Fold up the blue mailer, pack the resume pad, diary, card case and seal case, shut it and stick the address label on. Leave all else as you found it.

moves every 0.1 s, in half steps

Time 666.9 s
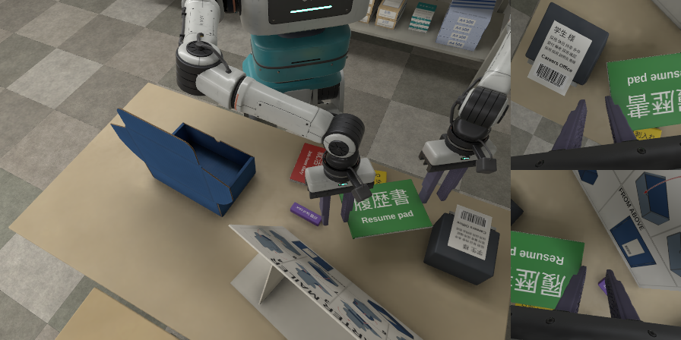C556 R530684336506599487401503483035e460609379 L587684350499599485401496484034e626599422

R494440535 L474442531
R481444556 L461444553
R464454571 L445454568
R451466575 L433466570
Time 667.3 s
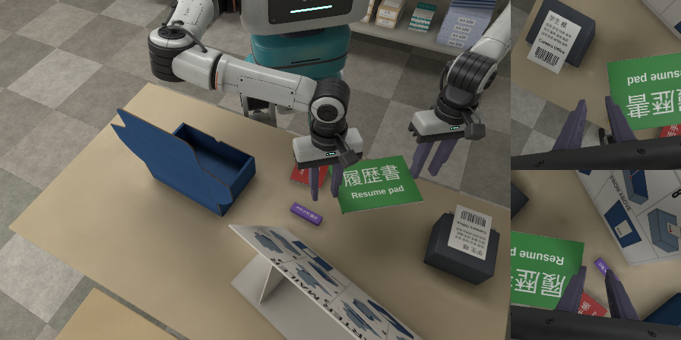C556 R522674348506599486401503483035e449601380 L580674362499599485401496484034e629592427

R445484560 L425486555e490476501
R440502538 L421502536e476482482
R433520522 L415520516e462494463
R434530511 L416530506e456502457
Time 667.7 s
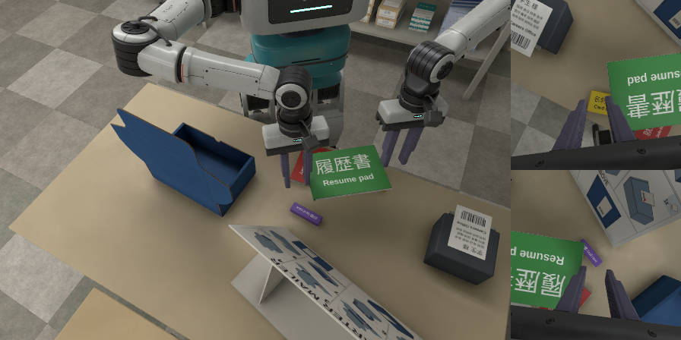C556 R506677355506599486401503483035e432600383 L564677369499599486401497484034e624589423

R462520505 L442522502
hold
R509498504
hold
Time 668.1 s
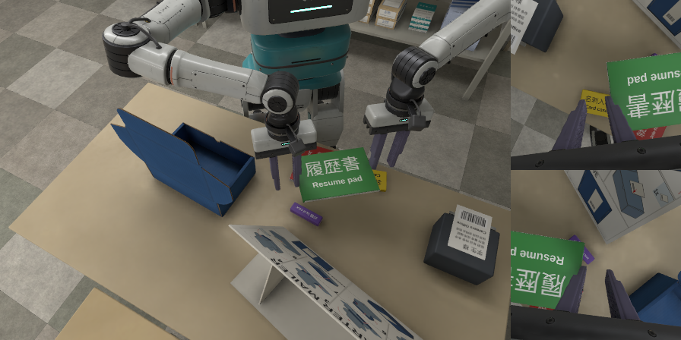C556 R502679355506599487401503483035e427601385 L560679369499599486401497484034e620589420

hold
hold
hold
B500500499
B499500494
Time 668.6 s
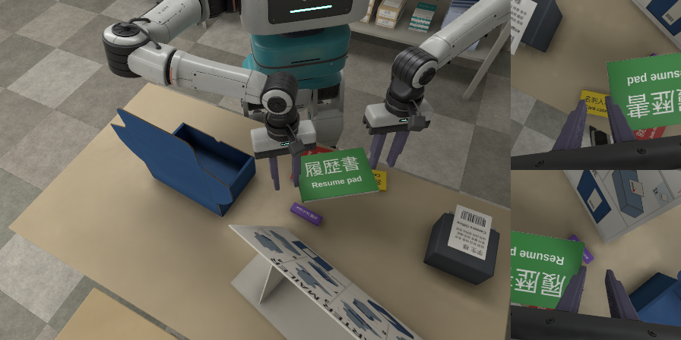C556 R502679355505599487401503483035e427601385 L560679369499599486401497484034e620589420

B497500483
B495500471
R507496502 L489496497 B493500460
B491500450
